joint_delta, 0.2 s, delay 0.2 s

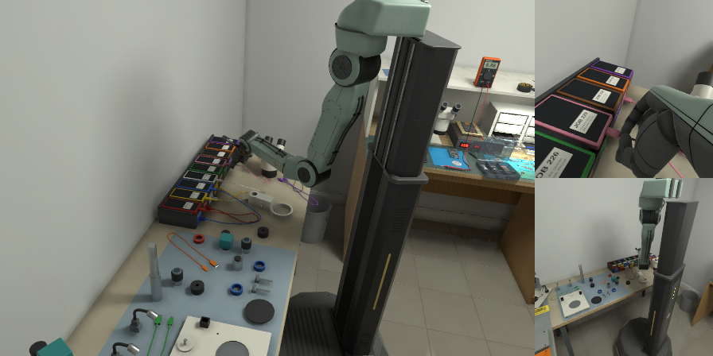R joints 53 8 86 -22 -56 70, 408 -495 825, 38 -12 -92, -32 -95 -1, 0, tips 21 50 129, 24 67 131, 8 54 76, -14 52 68. Torso joints 729. Base. Camera 456 1127 1745, -11 -85 -52, -99 9 6

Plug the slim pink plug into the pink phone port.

R501498502502502497501t501490500i500506499m499500511r500498509 B500500500
